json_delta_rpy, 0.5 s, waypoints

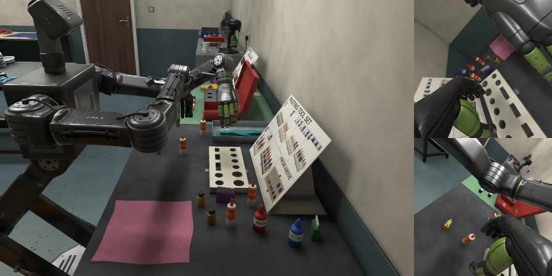R 398 118 191, 0 0 -100, 1 100 0, 66, tips 15 7 124, 21 87 125, 4 87 125, -13 88 122, -28 90 109. L 570 119 189, 10 0 -100, 1 100 0, 66, tips 15 -7 124, 21 -87 125, 4 -87 125, -12 -88 122, -27 -89 109. Base. Camera 488 -918 620, 2 90 -44, 100 -1 2

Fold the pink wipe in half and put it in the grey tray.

{"right": {"position": {"x": -0.2, "y": -1.0, "z": 0.2}, "rotation": {"roll": 0.1, "pitch": 0.0, "yaw": 0.0}, "grip": 0.69, "thumb": {"thumb_x": 0.1, "thumb_y": 0.0, "thumb_z": 0.0}, "index": {"index_x": 0.0, "index_y": 0.2, "index_z": 0.0}, "middle": {"middle_x": 0.0, "middle_y": 0.2, "middle_z": 0.0}, "ring": {"ring_x": 0.0, "ring_y": 0.2, "ring_z": 0.0}, "little": {"little_x": 0.1, "little_y": 0.2, "little_z": -0.3}}, "left": {"position": {"x": -0.1, "y": -0.9, "z": 0.2}, "rotation": {"roll": 0.1, "pitch": 0.0, "yaw": 0.0}, "thumb": {"thumb_x": 0.0, "thumb_y": 0.2, "thumb_z": 0.0}, "index": {"index_x": 0.0, "index_y": -0.2, "index_z": 0.0}, "middle": {"middle_x": 0.0, "middle_y": -0.2, "middle_z": 0.0}, "ring": {"ring_x": 0.0, "ring_y": -0.5, "ring_z": 0.0}, "little": {"little_x": -0.2, "little_y": 0.0, "little_z": 0.4}}, "base": {"forward": -11.0, "left": -19.5, "turn_left": -0.1}}
